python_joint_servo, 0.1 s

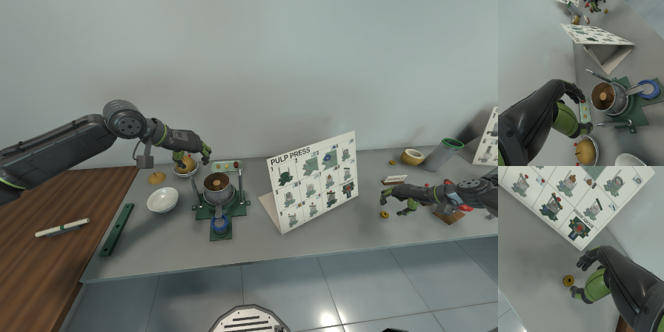R joints 77 83 -107 63 143 -44 -73, 422 -595 66, 0 0 -100, 90 43 0, 42, tips 15 18 124, 24 75 125, 6 75 126, -10 40 66, -21 39 60. L joints 89 49 -79 104 89 -60 -22, 517 134 269, 27 9 -96, -32 95 0, 50, tips 15 -14 125, 24 -79 125, 6 -79 125, -10 -40 66, -21 -39 60. Torso joints 450. Base. Camera 105 -10 625, 73 -6 -68, -8 -100 0
right.servo_j([1.348, 1.444, -1.861, 1.096, 2.496, -0.770, -1.271])
right.gripper.move(0.042)
right.move_thumb(0.015, 0.018, 0.124)
right.move_index(0.024, 0.075, 0.125)
right.move_middle(0.006, 0.075, 0.126)
right.move_ring(-0.010, 0.040, 0.066)
right.move_little(-0.021, 0.039, 0.060)
left.servo_j([1.549, 0.862, -1.370, 1.817, 1.557, -1.052, -0.381])
left.gripper.move(0.050)
left.move_thumb(0.015, -0.014, 0.125)
left.move_index(0.024, -0.079, 0.125)
left.move_middle(0.006, -0.079, 0.125)
left.move_ring(-0.010, -0.040, 0.066)
left.move_little(-0.021, -0.039, 0.060)
torso.move(0.450)
base.move(0.000, 0.000, 0.000)

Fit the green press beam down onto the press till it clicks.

right.servo_j([1.347, 1.442, -1.861, 1.093, 2.499, -0.771, -1.273])
left.servo_j([1.508, 0.984, -1.327, 1.816, 1.670, -1.076, -0.571])
left.move_ring(-0.010, -0.041, 0.065)
left.move_little(-0.021, -0.039, 0.059)
